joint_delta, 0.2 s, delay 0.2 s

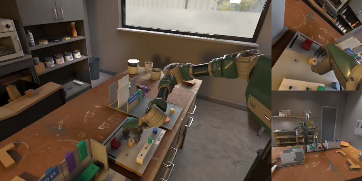R joints 64 37 -90 104 29 -94 111, 538 -126 58, 2 -2 -100, 77 -64 3, 39, tips 15 20 124, 24 74 125, 7 74 126, -10 40 66, -22 39 59. Torso joints 798. Base. Camera 536 458 656, -2 -87 -49, -100 0 2

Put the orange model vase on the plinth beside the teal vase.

R509504511513511485493500t500500500i500500500m500500500r500500499l500500500 B500500500
